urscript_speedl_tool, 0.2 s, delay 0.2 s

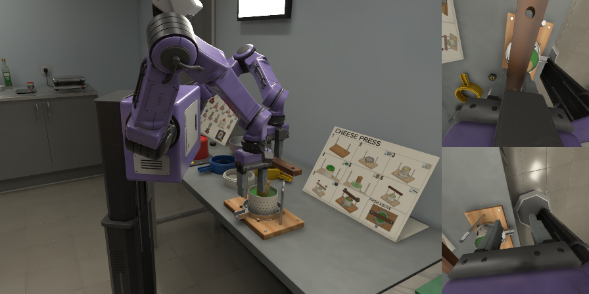R 94 423 863, 0 100 0, -87 0 -49, 58. L 182 401 1064, 1 100 0, -87 1 -49, 35. Base. Camera 620, 0 32 95, 100 -1 0

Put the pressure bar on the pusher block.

speedl(in_tool([0.000, 0.000, 0.000, 0.00, 0.00, 0.00]), a=5) # right
rq_move(98) # right
speedl(in_tool([0.000, 0.006, 0.019, 0.00, 0.00, 0.00]), a=5) # left
rq_move(254) # left
set_base([0.000, 0.000, 0.00])
